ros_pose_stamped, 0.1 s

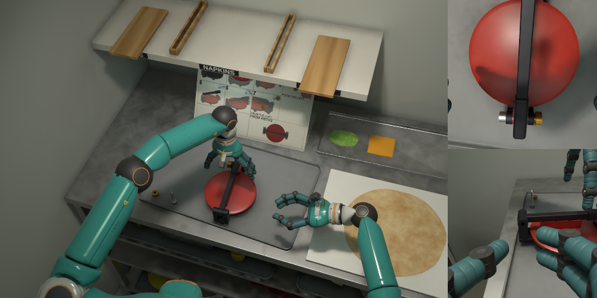R 500 -145 151, -6 96 -26, 100 6 0, 24, tips 0 -21 146, 12 20 146, -12 20 147. L 602 45 140, -1 0 -100, -7 100 0, 126, tips 0 75 145, 12 -73 147, -12 -74 147. Base. Camera -219 -333 1374, 56 27 -78, 34 -94 -7
right_pose: {position: {x: 0.5001, y: -0.1454, z: 0.1511}, orientation: {x: -0.542, y: -0.578, z: -0.416, w: 0.445}}
right_gripper: {position: 0.0240}
right_thumb: {thumb_x: 0.0000, thumb_y: -0.0209, thumb_z: 0.1455}
right_index: {index_x: 0.0115, index_y: 0.0202, index_z: 0.1462}
right_middle: {middle_x: -0.0115, middle_y: 0.0203, middle_z: 0.1467}
left_pose: {position: {x: 0.6017, y: 0.0449, z: 0.1402}, orientation: {x: 0.037, y: -0.999, z: 0.002, w: 0.004}}
left_gripper: {position: 0.1261}
left_thumb: {thumb_x: 0.0000, thumb_y: 0.0746, thumb_z: 0.1454}
left_index: {index_x: 0.0115, index_y: -0.0735, index_z: 0.1467}
left_middle: {middle_x: -0.0115, middle_y: -0.0736, middle_z: 0.1469}
base: {forward: 0.0000, left: 0.0000, turn_left: 0.000}

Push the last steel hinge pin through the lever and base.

right_pose: {position: {x: 0.5000, y: -0.1454, z: 0.1513}, orientation: {x: -0.542, y: -0.578, z: -0.417, w: 0.445}}
right_gripper: {position: 0.0241}
right_thumb: {thumb_x: 0.0000, thumb_y: -0.0203, thumb_z: 0.1450}
right_index: {index_x: 0.0115, index_y: 0.0204, index_z: 0.1462}
right_middle: {middle_x: -0.0115, middle_y: 0.0204, middle_z: 0.1461}
left_pose: {position: {x: 0.6036, y: 0.0450, z: 0.1542}, orientation: {x: 0.046, y: -0.999, z: 0.025, w: 0.008}}
left_gripper: {position: 0.1146}
left_thumb: {thumb_x: 0.0000, thumb_y: 0.0626, thumb_z: 0.1454}
left_index: {index_x: 0.0115, index_y: -0.0615, index_z: 0.1467}
left_middle: {middle_x: -0.0115, middle_y: -0.0616, middle_z: 0.1469}
